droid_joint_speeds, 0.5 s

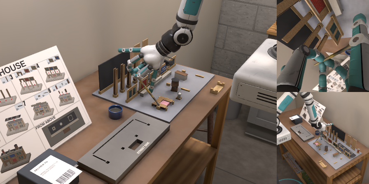R joints 10 41 127 139 34 116, 602 -4 128, 65 26 -72, -19 97 18, 3, tips 0 -8 132, 100 -32 140, 6 9 133, -6 8 133, -100 -33 140. Torso joints 865. Base. Camera -16 952 690, 45 -74 -49, -84 -54 4

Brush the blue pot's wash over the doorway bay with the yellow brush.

[-0.02, 0.00, -0.09, -0.06, -0.07, 0.10, 1.00, 0.000, 0.000, 0.000, 0.000, 0.000, 0.000, 0.000, 0.000, 0.000, 0.000, 0.000, 0.000, 0.000, 0.000, 0.000, 0.000, 0.000, 0.000, 0.000]
